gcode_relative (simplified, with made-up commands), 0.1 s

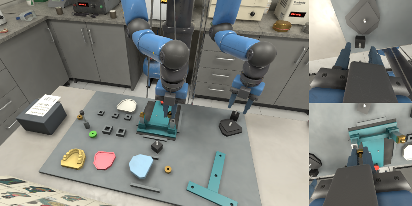R 473 49 990, -1 -1 -100, -1 -100 1, 15. L 354 299 957, -1 0 -100, -39 -92 0, 46. Base. Camera 908 92 1445, -71 -16 -68, -21 98 -1

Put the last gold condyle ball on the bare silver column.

T1 G91 G1 X2.5 Y3.7 Z0.0 A0.0 B0.0 C0.0 S0.0
